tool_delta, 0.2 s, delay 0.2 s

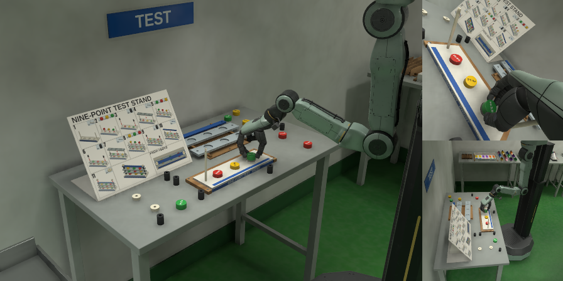R 159 814 1606, 2 100 5, -91 0 41, 28, tips 19 32 148, 31 79 150, 8 79 150, -13 52 67. Base. Camera 863, 0 43 90, 100 0 0

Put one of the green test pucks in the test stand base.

R500500508500500500485t502514497i499491498m500493498r500500500 B500500500
